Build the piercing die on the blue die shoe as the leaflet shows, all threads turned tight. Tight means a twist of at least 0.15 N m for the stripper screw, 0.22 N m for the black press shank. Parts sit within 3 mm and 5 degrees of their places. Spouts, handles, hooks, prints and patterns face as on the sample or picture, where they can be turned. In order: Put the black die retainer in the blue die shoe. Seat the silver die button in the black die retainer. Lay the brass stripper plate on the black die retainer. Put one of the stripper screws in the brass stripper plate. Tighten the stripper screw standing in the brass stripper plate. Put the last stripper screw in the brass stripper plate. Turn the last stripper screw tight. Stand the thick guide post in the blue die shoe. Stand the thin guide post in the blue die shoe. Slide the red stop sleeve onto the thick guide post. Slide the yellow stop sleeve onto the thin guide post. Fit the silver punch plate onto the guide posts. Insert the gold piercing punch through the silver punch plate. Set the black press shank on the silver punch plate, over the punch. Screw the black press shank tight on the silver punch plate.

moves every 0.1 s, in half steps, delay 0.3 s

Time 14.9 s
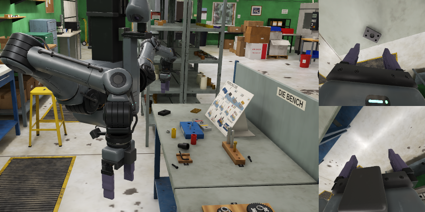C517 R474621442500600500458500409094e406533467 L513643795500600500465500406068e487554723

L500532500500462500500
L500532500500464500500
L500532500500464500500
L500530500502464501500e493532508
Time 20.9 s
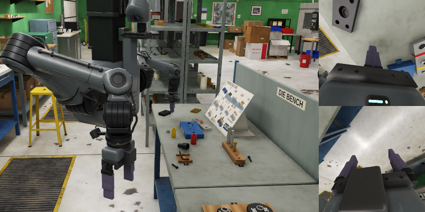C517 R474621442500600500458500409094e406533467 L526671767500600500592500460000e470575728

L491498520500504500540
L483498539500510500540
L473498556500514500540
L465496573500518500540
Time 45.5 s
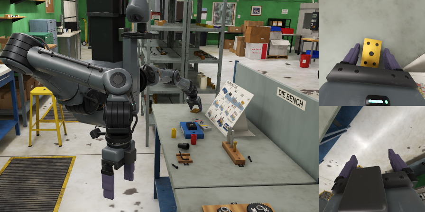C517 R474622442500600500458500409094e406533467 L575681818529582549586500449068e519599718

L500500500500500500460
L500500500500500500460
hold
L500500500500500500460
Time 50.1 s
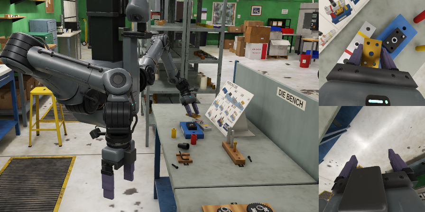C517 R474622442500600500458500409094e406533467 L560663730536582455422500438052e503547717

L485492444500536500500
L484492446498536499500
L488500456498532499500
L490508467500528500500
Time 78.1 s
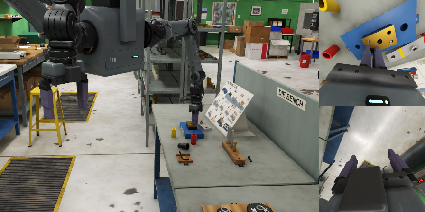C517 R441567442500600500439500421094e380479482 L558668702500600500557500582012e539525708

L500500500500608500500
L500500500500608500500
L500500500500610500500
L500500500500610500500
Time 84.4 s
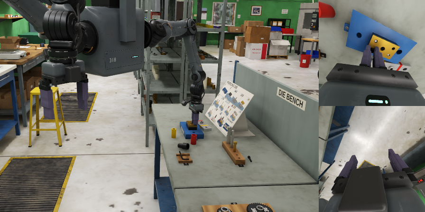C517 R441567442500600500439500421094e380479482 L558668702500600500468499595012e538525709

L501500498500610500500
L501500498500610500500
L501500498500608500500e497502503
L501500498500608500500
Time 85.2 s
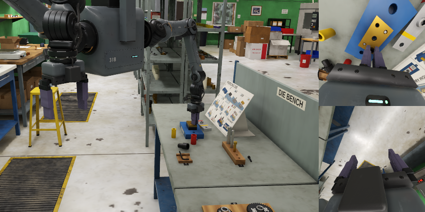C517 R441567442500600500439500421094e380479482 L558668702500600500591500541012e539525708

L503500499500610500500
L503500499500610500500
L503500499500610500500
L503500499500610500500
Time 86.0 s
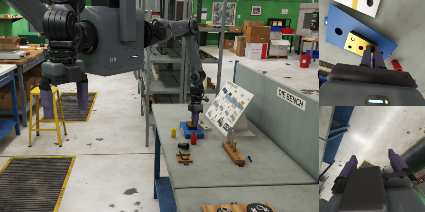C517 R441567442500600500439500421094e380479482 L558668702500600500523500403012e541524707

L503500499500610500500
L503500499500608500500
L503500499498608499500e494500504
L503500499498610499500
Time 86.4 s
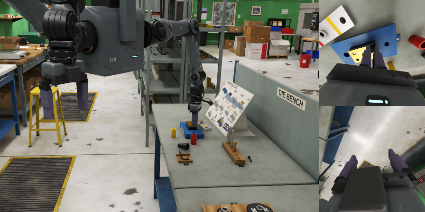C517 R441567442500600500439500421094e380479482 L558668702499600500453500412012e542524706

L501500498500610500500
L501500498500610500500
L501500498500602500510
L501500498500562500500
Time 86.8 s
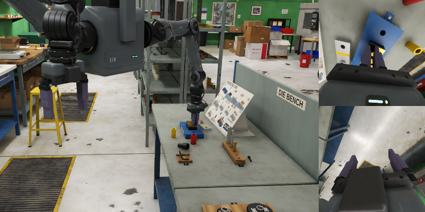C517 R441567442500600500439500421094e380479482 L558668702500600500401500485012e542524706

L501500498498522499500
hold
hold
hold
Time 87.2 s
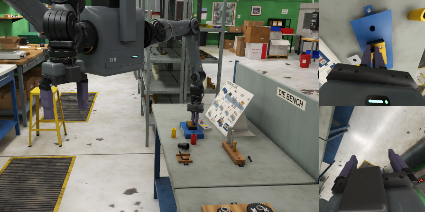C517 R441567442500600500439500421094e380479482 L558668702500600500405500533012e542524706

hold
L500500500
hold
hold
L500500500500454500500
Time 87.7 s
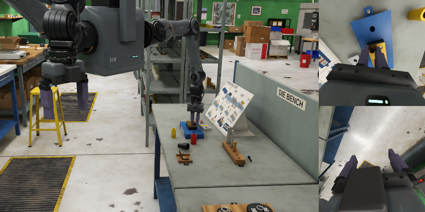C517 R441567442500600500439500421094e380479482 L558668702500600500406500533022e542524706

L500500500500408500500
L500500500500392500500
L500500500500392500500
L500500500500390500500
L500500500500390500500
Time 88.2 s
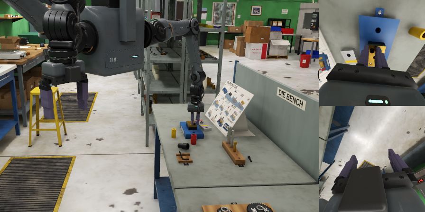C517 R441567442500600500439500421094e380479482 L558668702500600500401500490022e542524706

L500500500500390500500
L500500500500392500500
L500500500500392500500
L500500500500390500500
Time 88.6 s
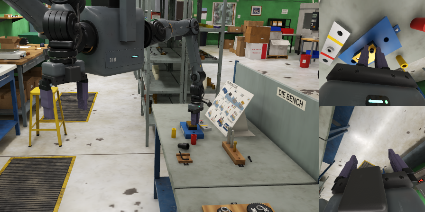C517 R441567442500600500439500421094e380479482 L558668702500600500441500420022e542524706

L500500500500390500500e494502504
L499500502500392500500
L500500500500392500500
L500500500500390500500
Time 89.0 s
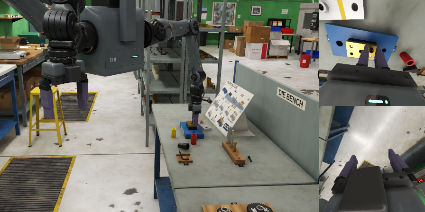C517 R441567442500600500439500421094e380479482 L558668702500600500529500404022e541525707

L500500500500390500500
L500500500500392500500
L500500500500392500500
L500500500500390500500e494502504
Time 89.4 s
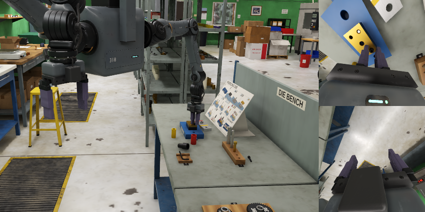C517 R441567442500600500439500421094e380479482 L558668702500600500585500447022e541525707

L500500500500390500500
L500500500500392500500
L500500500500392500500
L500500500500390500500
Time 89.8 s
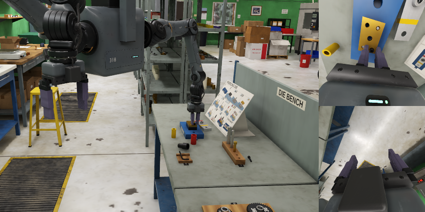C517 R441567442500600500439500421094e380479482 L558668702500600500596500527022e540525708

L500500500500390500500
L500500500500390500500e494502504
L500500500500392500500
L500500500500398500500
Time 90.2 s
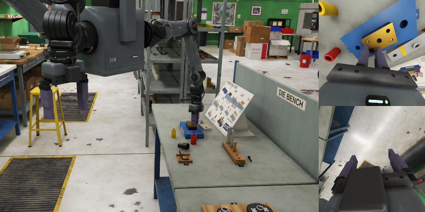C517 R441567442500600500439500421094e380479482 L558668702500600500545500589022e539525708

L499498502500436500500
hold
L500500500
L501500498500500500478
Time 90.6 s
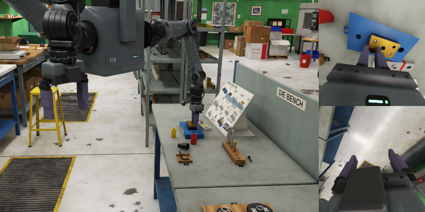C517 R441567442500600500439500421094e380479482 L558668702500600500471500596022e539525709

hold
L500500500
hold
hold
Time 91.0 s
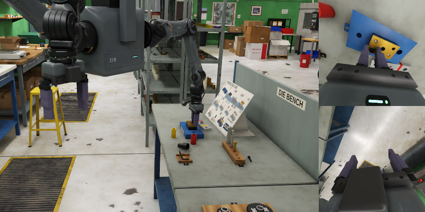C517 R441567442500600500439500421094e380479482 L558668702500600500468500595022e538525709

hold
L500500500500508500500
L500500500500546500500
L500500500500586500500
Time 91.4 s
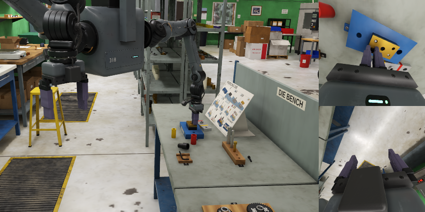C517 R441567442500600500439500421094e380479482 L558668702500600500468500595011e538525709

L500500500500604500500
L500500500500610500500
L500500500500610500500e497502503
L500500500499608502500
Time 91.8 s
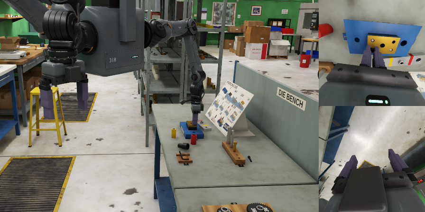C517 R441567442500600500439500421094e380479482 L558668702500600500511500599011e539525708

L500500500499608502500
L500500500500610500500
L500500500500610500500
L500500500500610500500
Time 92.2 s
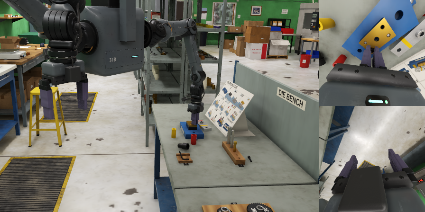C517 R441567442500600500439500421094e380479482 L558668702500600500581500559011e539525708

L502500501500608500500
L502500501500610500500
L502500501500610500500
L502502501500610500500
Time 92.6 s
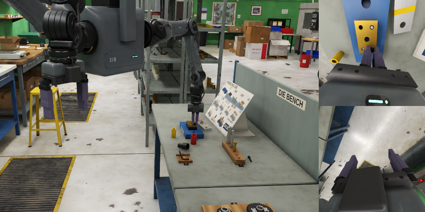C517 R441567442500600500439500421094e380479482 L558668702500600500598500480011e540525708

L502502501500608500500
L502502501500608500500
L502502501500610500500
L502502501500610500500
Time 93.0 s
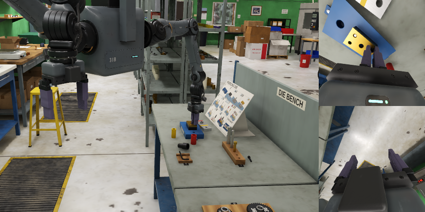C517 R441567442500600500439500421094e380479482 L558668702500600500552500415011e541525707

L503502499500608500500
L503502499500608500500
L503502499498610499500e500502500
L503502499498610499500
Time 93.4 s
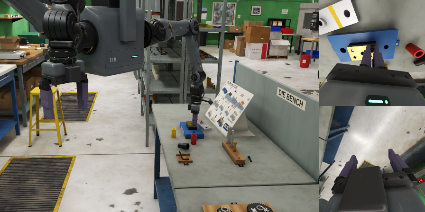C517 R441567442500600500439500421094e380479482 L558668702500600500472500404011e542524706

L501502498500608500500
L501502498500608500500
L501502498500610500500
L501502498498602499510
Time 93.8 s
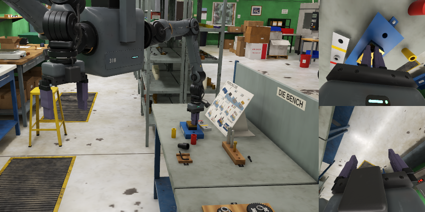C517 R441567442500600500439500421094e380479482 L558668702500600500411500455011e542524706

L501502498500564500500
L501502498500522500500
hold
L499500502
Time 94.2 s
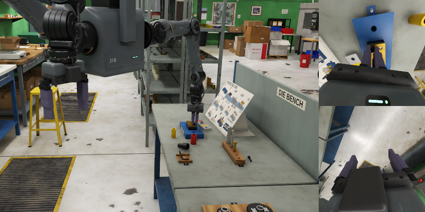C517 R441567442500600500439500421094e380479482 L558668702500600500404500529011e543524705

hold
hold
hold
L500500500500454500500
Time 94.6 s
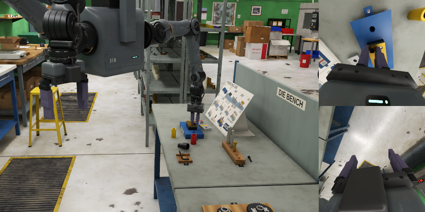C517 R441567442500600500439500421094e380479482 L558668702500600500406500533021e543524705

L500500500500408500500e491504508
L500500500500392500500
L501500498500392500500
L499500502500392500500
L499500502500392500500
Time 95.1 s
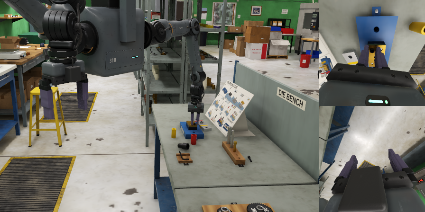C517 R441567442500600500439500421094e380479482 L558668702500600500400500499021e542524706

L499500502500390500500
L501500498500390500500
L501500498500392500500
L500500500500392500500
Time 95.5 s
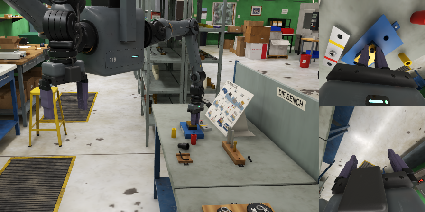C517 R441567442500600500439500421094e380479482 L558668702500600500432500426021e542525706

L499500502500390500500
L499500502500390500500
L500500500500392500500
L501500498500392500500
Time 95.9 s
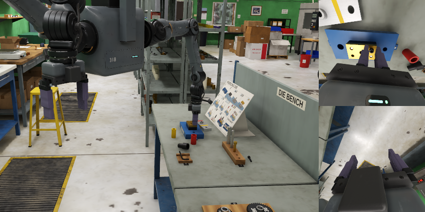C517 R441567442500600500439500421094e380479482 L558668702500600500508500400021e541525707

L500500500500390500500
L500500500500390500500e494502504
L500500500500392500500
L500500500500392500500
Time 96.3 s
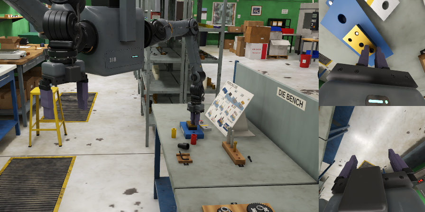C517 R441567442500600500439500421094e380479482 L558668702500600500579500439021e541525707

L500500500499390502500
L500500500500390500500
L500500500500392500500
L500500500500392500500e494502504
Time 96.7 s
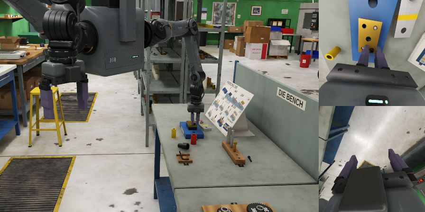C517 R441567442500600500439500421094e380479482 L558668702500600500596500527021e540525708

L500500500500390500500
L500500500500390500500
L500500500500392500500
L500500500500398500500
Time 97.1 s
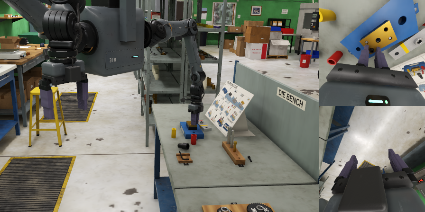C517 R441567442500600500439500421094e380479482 L558668702500600500555500584021e539525708

L500500500500436500500
hold
hold
L500500500500500500479
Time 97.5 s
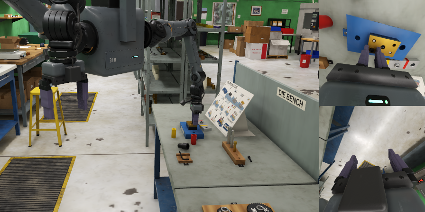C517 R441567442500600500439500421094e380479482 L558668702500600500471500596021e539526708

hold
hold
hold
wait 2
L498500499500508500500
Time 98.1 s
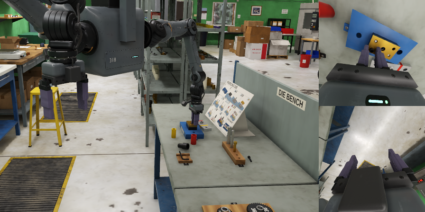C517 R441567442500600500439500421094e380479482 L558668702500600500468500595014e539526708

L498500499500546500500
L498500499500586500500
L500500500499606502500e497502503
L500500500499608502500
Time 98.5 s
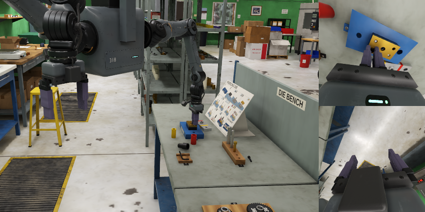C517 R441567442500600500439500421094e380479482 L558668702500600500470500595011e539526708

L500500500500608500500
L500500500500610500500
L500500500500610500500
L500500500500610500500
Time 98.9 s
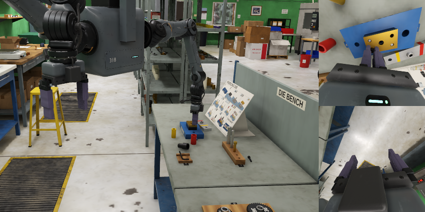C517 R441567442500600500439500421094e380479482 L558668702500600500541500591011e539526708

L499500502500608500500
L499500502500608500500
L499500502500610500500
L502500501500610500500
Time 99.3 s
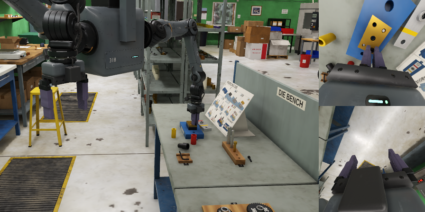C517 R441567442500600500439500421094e380479482 L558668702500600500595500531011e540525708

L502500501500610500500
L502500501500610500500
L502500501500608500500
L502500501500608500500
